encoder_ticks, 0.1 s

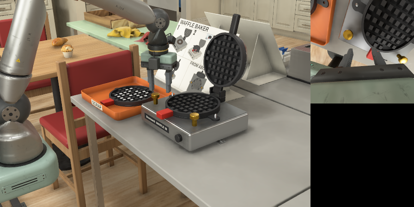R joints 13 16 -4 103 1 61 -48, 496 -135 150, 0 0 -100, 51 -86 0, 51. Torso joints 368. Camera -157 -1135 607, 49 78 -40, 83 -55 -4
2199,2231,2005,3215,2061,2745,1500,51,368

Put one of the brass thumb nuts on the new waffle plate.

2192,2231,2045,3216,2049,2744,1369,51,368
